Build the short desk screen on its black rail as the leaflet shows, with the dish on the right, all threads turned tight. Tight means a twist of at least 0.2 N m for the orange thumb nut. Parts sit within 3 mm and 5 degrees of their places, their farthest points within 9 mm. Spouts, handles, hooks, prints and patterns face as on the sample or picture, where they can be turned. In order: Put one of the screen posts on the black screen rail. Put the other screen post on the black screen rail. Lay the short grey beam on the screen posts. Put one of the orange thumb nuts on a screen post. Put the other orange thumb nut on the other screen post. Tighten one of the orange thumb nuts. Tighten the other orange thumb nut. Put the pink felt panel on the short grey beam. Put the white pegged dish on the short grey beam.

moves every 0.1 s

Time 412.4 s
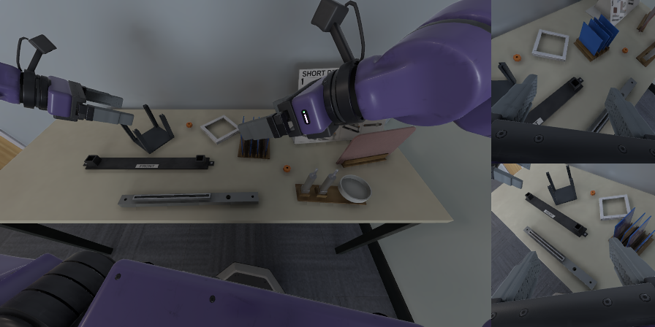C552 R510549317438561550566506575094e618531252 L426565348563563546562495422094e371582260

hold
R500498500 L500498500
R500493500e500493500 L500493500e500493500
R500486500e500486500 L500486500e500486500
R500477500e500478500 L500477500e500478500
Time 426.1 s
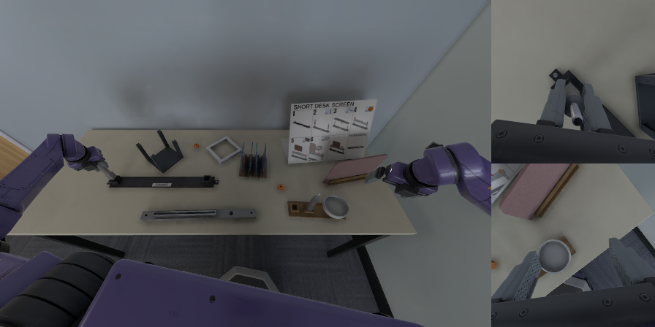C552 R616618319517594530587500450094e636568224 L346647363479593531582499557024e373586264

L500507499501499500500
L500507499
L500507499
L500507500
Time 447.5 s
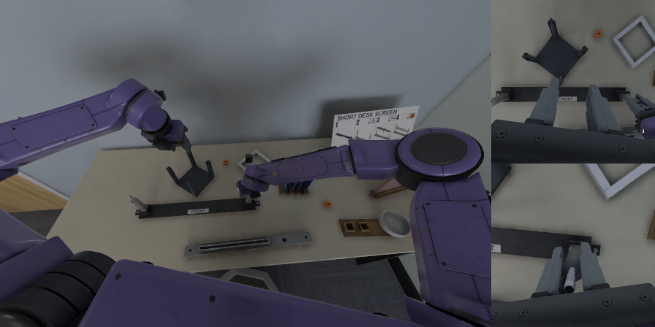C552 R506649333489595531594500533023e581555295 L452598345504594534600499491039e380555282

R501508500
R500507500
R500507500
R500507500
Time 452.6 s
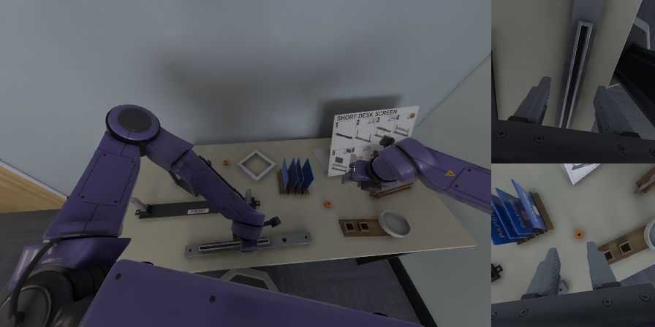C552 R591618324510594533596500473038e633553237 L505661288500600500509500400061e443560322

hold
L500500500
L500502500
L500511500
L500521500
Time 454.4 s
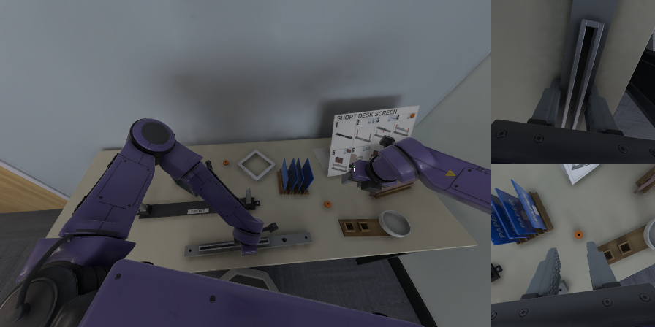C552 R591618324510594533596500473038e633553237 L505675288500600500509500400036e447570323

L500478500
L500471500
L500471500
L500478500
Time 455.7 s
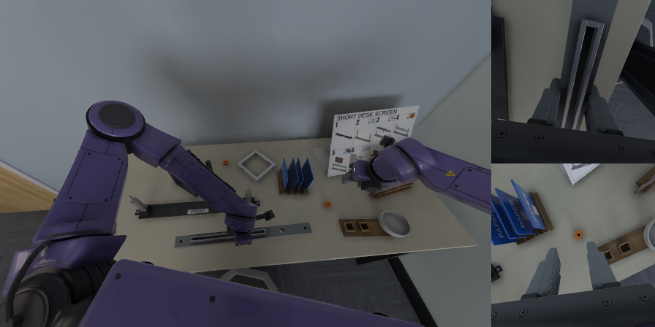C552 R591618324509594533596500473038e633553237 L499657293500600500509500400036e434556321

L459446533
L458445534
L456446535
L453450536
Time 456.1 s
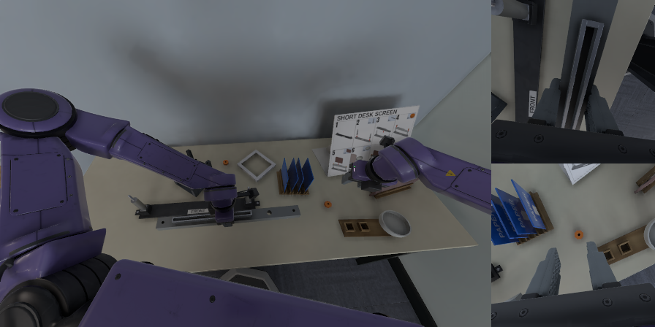C552 R591618324509594533596500473038e633553237 L486641304500600500508500400036e412546311

L449454536
L445460537
L441466537
L439479536
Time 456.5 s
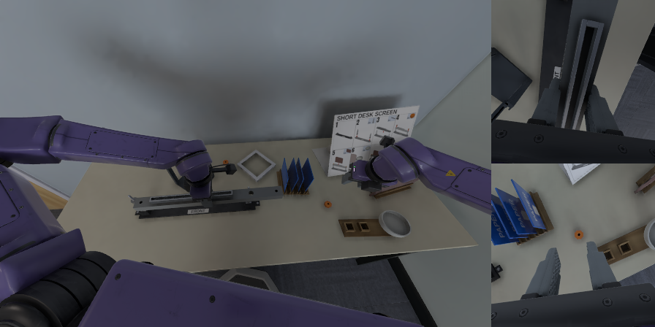C552 R591618324509594533596500473038e633553237 L470628316501600500508500400036e393544296

L439492533500501501500
L447508526
L458519519
L473525511
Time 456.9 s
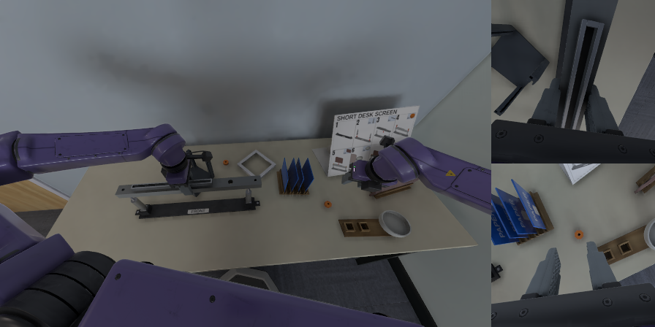C552 R591618324510594533596500473038e633553237 L454627325501600500507500400036e383552285

L484525506
L493518502
L497510501
hold
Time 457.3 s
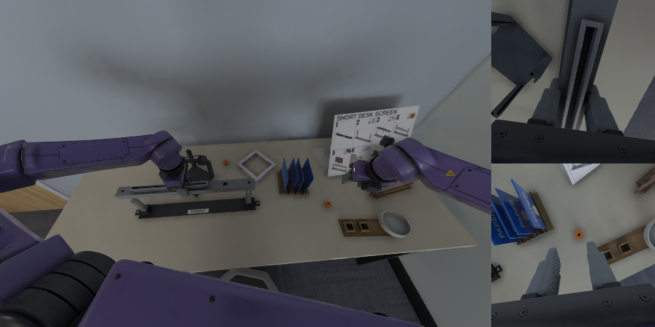C552 R591618324510594533596500473038e633553237 L450634327500600500507500400036e381554285

hold
hold
hold
L500502500
L500505501
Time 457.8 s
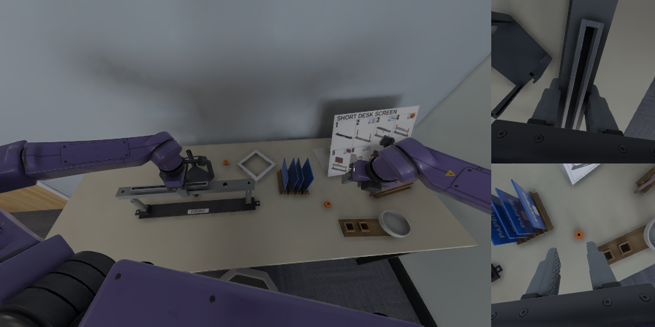C552 R591618324510594533596500473038e633553237 L450635327500600500507500400036e381555285

L500507501
L500508501
L501508500
L500508499
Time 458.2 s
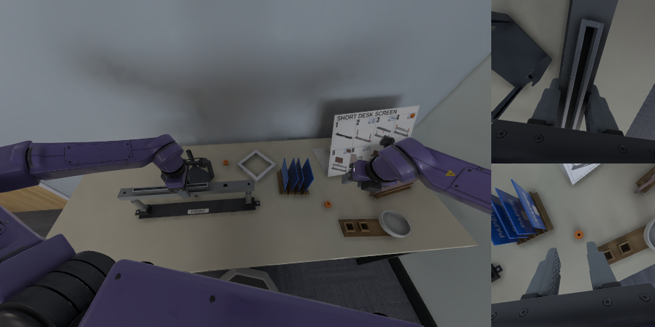C552 R591618324510594533596500473038e633553237 L450637327500600500507500400036e382555286

L500506499
L500503500
hold
hold
hold
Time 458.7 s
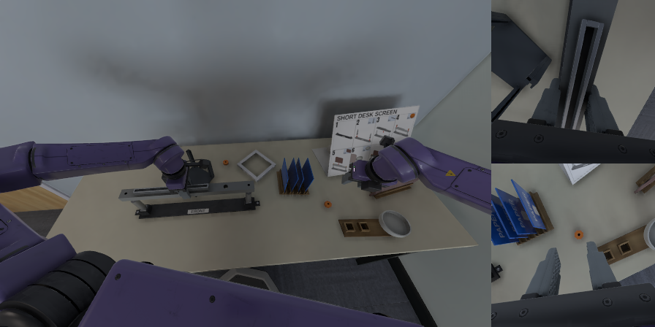C552 R591618324510594533596500473038e633553237 L450638327500600500507500400036e382555286

L500505499
L500510499
L500514499
L500515500
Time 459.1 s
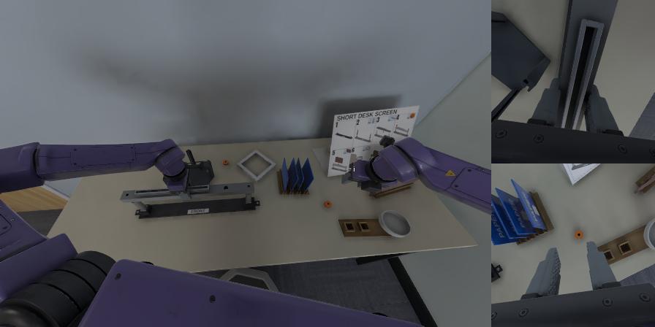C552 R591618324510594533596500473038e633553237 L450641327500600500507500400036e382555287

L500514500
L500512500
L500509500
L500507500
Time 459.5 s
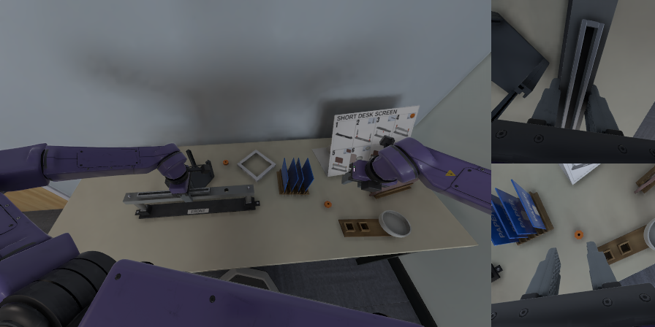C552 R591618324510594533596500473038e633553237 L450645327500600500507500400036e383556289

hold
L500503500
L500502500500500500500
hold
hold
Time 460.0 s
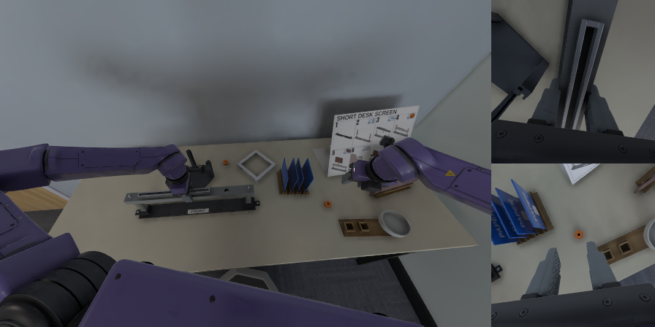C552 R591618324510594533596500473038e633553238 L450646327500600500507500400036e383556289

L500501500500500500517
L500500500
hold
hold
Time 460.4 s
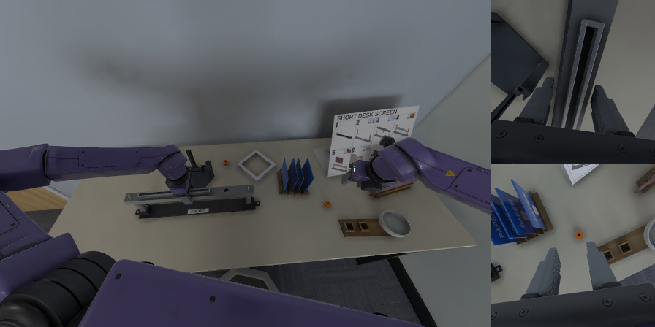C552 R591618324510594533596500473038e633553237 L450646327500600500507500400053e383556289

hold
hold
hold
L500488500
L500476500
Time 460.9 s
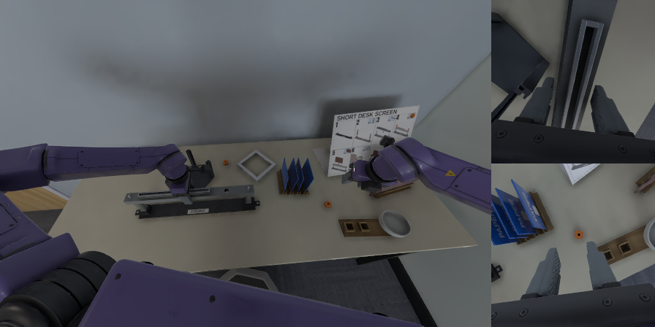C552 R591618324510594533596500473038e633553237 L450645327500600500507500400053e383556289

L500465501500497500500
L501463503500493500500
L502467507500487500500
L503473512500481500504
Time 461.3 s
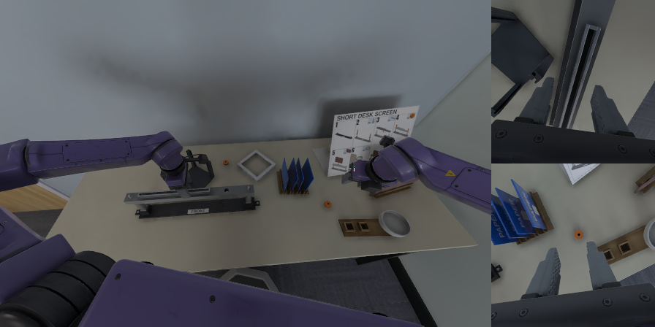C552 R591618324510594533596500473038e633553238 L450634328500600501515500401054e382554286

L504478515500476500500
L504481517500474500500
L505484517500473500500
L505487517500473500500
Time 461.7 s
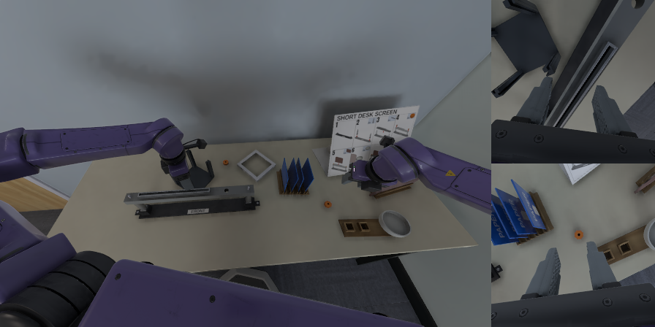C552 R591618324510594533596500473038e633553237 L452628333500600500541500409057e384551287

L506491517500473500500
L506493517500473500500
L506496518500473500500
L507498518500474500500
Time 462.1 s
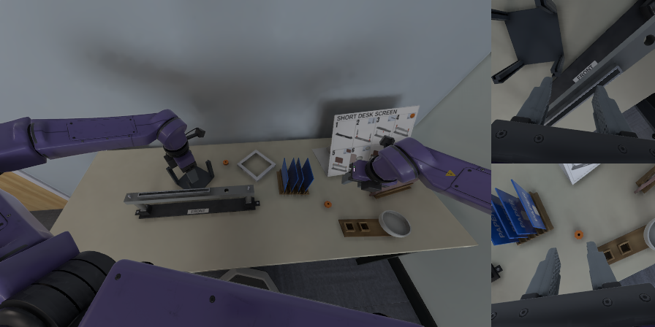C552 R591618324510594533596500473038e633553237 L453626339500600500566500425057e387549291

L507500518500474500500
L508501518500474500500
L507501518500473500500
L508501517500473500500
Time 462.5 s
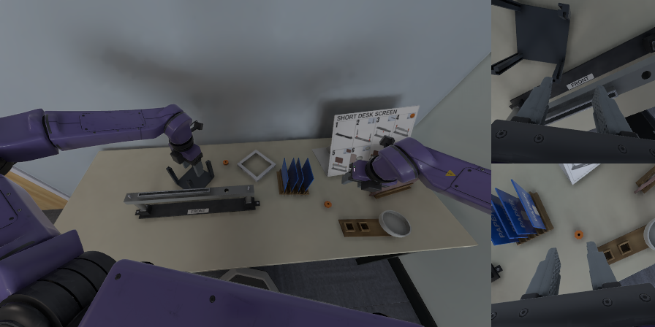C552 R591618324510594533596500473038e633553237 L456626344500600500584500446057e391547295

L507501518501473500500
L508501518501473500500
L508501518501473500500
L508501517500473500500
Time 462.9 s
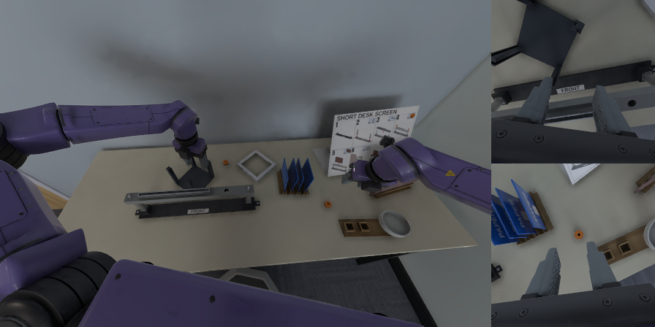C552 R591618324510594533596500473038e633553237 L458626350499600500596501473057e395547299

L507501518500474499500
L507500518500474499500
L507501518500474500500
L507501517501473500500
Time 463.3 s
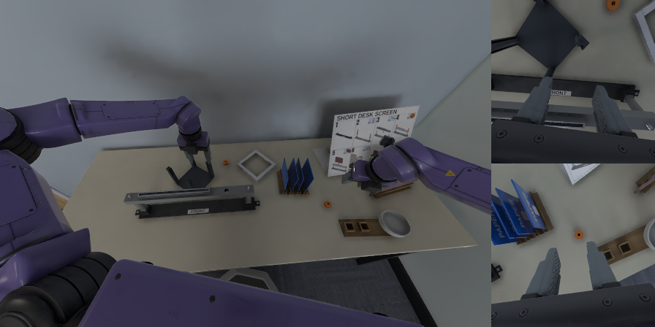C552 R591618324510594533596500473038e633553237 L460627355500600500600500500057e399547303

L507501518501473500500
L508501518501473500500
L507500518500473500500
L508501517500473500500
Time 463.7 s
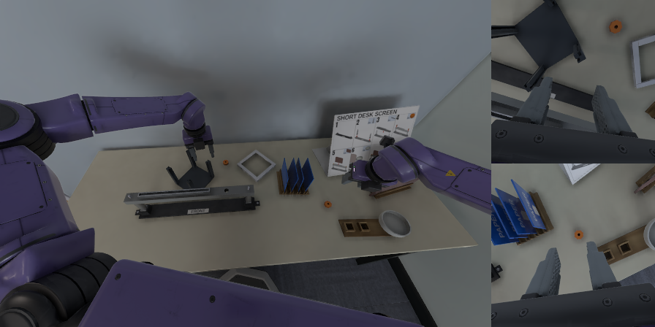C552 R591618324510594533596500473038e633553237 L463627361500600500596500529057e403547306

L508501517500473500500
L508501518500474500500
L507501518500474500500
L507500518500473500500
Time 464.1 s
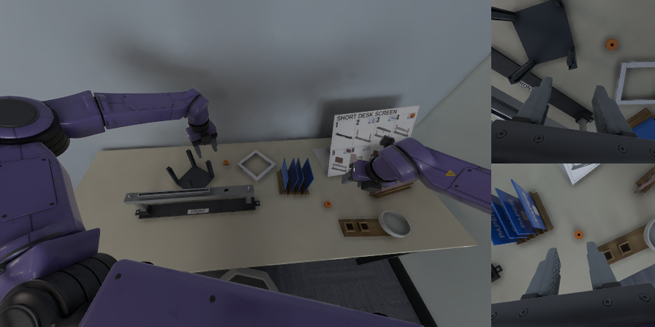C552 R591618324510594533596500473038e633553237 L465627366499600500584501555057e408548309

L507501518501473500500
L507501518501473500500
L508501518501474500500
L508501518500474500500
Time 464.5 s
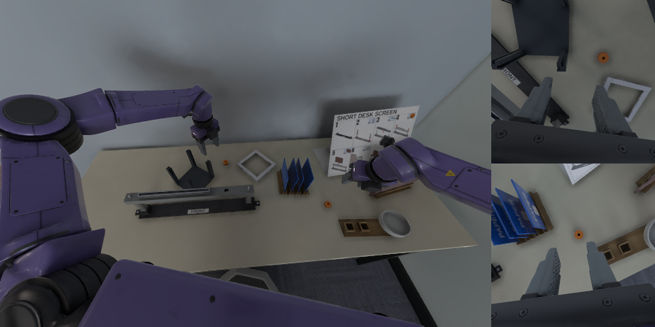C552 R591618324510594533596500473038e633553237 L468628372499600500564500576057e412549312

L508503518500473500500
L508508518500473500500
L509516519500473500500
L511525520500473500500
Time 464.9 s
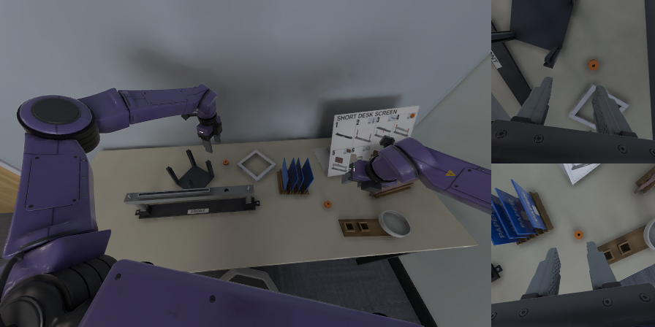C552 R591618324510594533596500473038e633553237 L470630377499600499540501592057e418551315

L513536521501473500500
L514546522501474500500
L515556522501474500500
L515561522501475500500
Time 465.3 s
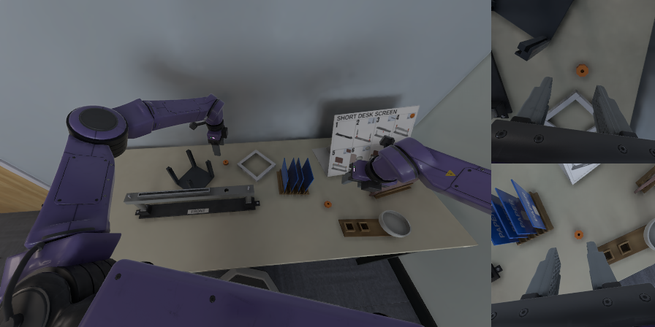C552 R591618324510594533596500473038e633553237 L475644384499600499513501599057e427559320

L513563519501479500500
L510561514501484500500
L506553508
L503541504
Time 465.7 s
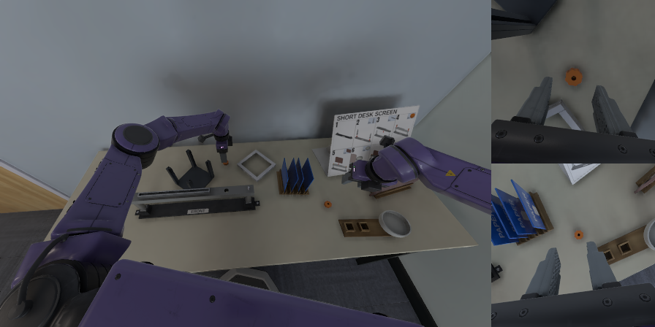C552 R591618324510594533596500473038e633553237 L478662388499600499496501600057e437573323

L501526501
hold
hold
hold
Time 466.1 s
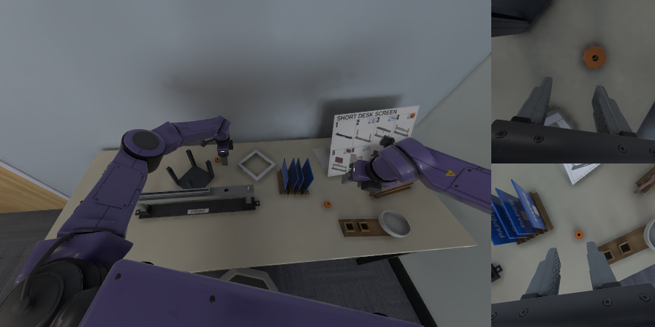C552 R591618324510594533596500473038e633553237 L478667388499600500495500600057e439577323

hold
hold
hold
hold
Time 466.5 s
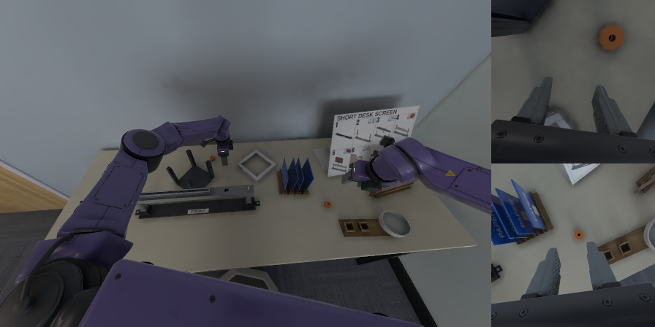C552 R591618324510594533596500473038e633553237 L478667388499600500495500600057e439577323

hold
L497500502500503500500
L493500503500508500500
L488500505500514499500
L484500506500518499500
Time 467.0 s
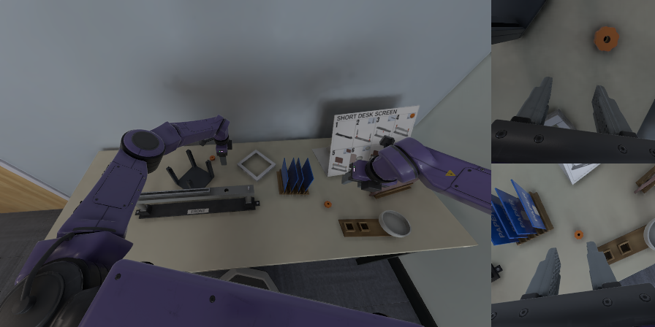C552 R591618324510594533596500473038e633553237 L476667389499600500502500600057e438578323

L481500508500522500500
L480500508500524500500
L479500509500525500500
L479500508499525500500
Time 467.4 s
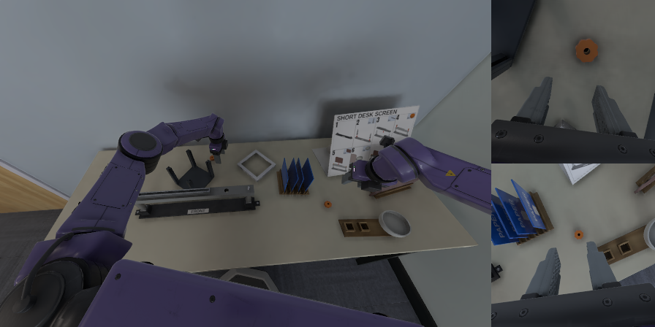C552 R591618324510594533596500473038e633553237 L471667392500600500526500597057e436579323

L478500509500525500500
L479500509500524500500
L479500509500523500500
L481500508500522500500
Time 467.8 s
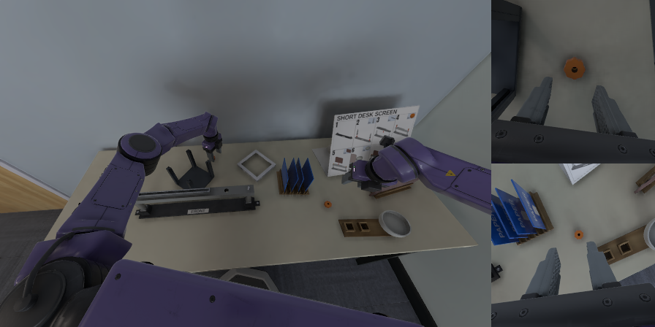C552 R591618324510594533596500473038e633553237 L464667395500600500550500587057e436580322

L485500506500518500500
L489500505500514500500
L493500503
hold
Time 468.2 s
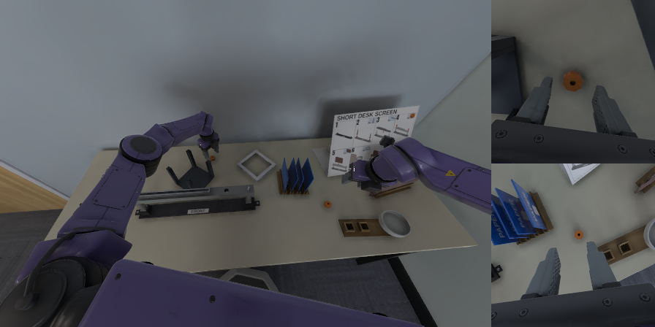C552 R591618324510594533596500473038e633553237 L460667396500600500564500577057e436582322

hold
hold
hold
L500509500500501500500
L500518499501501500500
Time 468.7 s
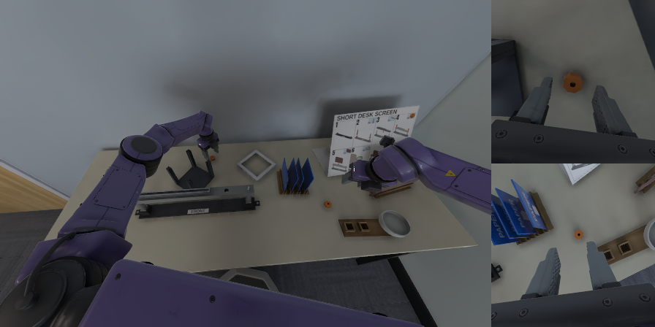C552 R591618324510594533596500473038e633553237 L460668397500600500565500576057e436582322

L500524499
L500524499
L500516500
hold
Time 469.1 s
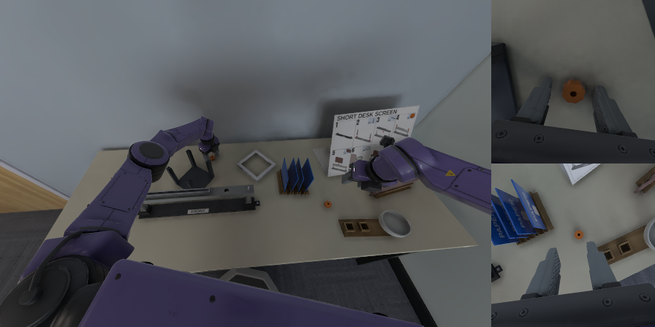C552 R591618324510594533596500473038e633553237 L460674396500600500565500576057e439587322

hold
L500501500500500500462
hold
hold
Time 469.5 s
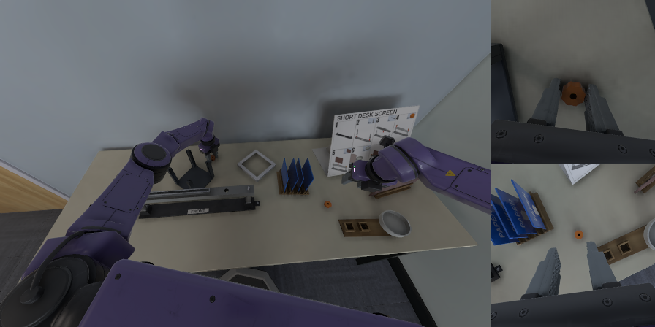C552 R591618324510594533596500473038e633553237 L460675396500600500565500576029e439588321

hold
L500498500
L500489500
L500478500
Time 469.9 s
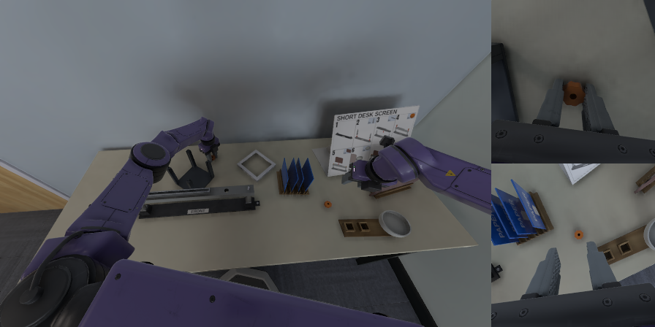C552 R591618324510594533596500473038e633553237 L460674396500600500565500576029e439587321

L499471500
L499471499
L500479499
hold
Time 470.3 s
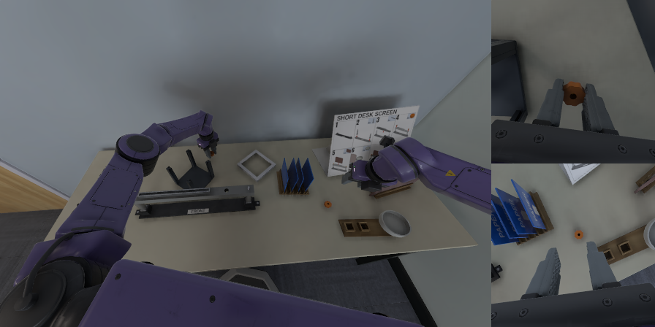C552 R591618324510594533596500473038e633553238 L460666396500600501565500576029e434581322

hold
hold
hold
R500502500499496500518
R500505501499491499500
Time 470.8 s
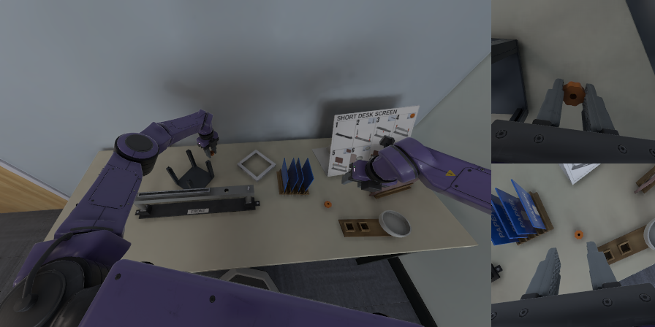C552 R591618324509594533596500474040e633553237 L460665396500600500565500576029e434580322

R501509502498485498500
R501512502497480497500
R501514502497477497500
R500515502497475496500
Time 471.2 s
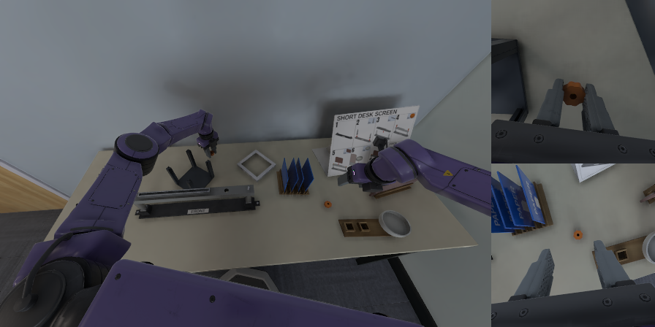C552 R591621324506595532600497492056e633553238 L460665396500600500565500576029e434580322

R500515502497475496500
R501516502497474496500
R501516502496474496500
R501516502496474496500
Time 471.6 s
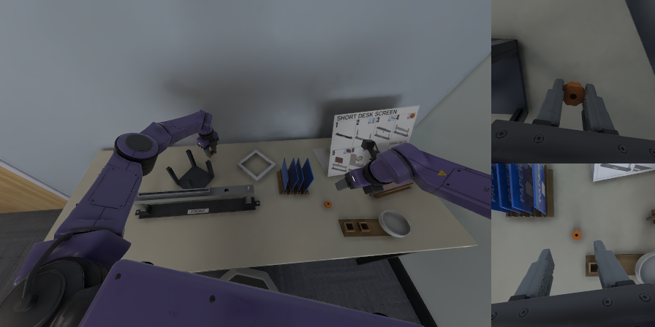C552 R591626325501596529598493519056e633554239 L460665396500600500565500576029e434580322

R501515502497474496500
R501516501497474497500
R501516501497474497500
R501515501497474497500
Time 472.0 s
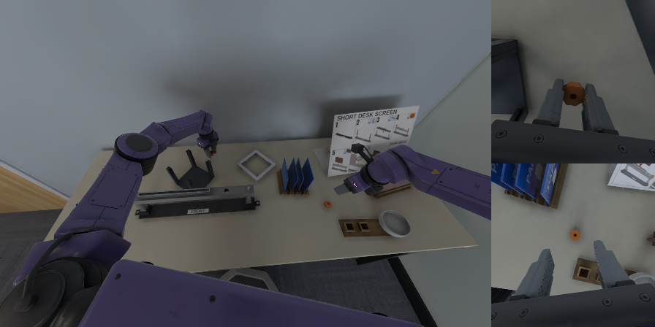C552 R592631326497597525588490546056e633554241 L460665396500600500565500576029e434580322

R501515502497474496500
R501515502497474496500
R501516502497474496500
R501516501496474496500
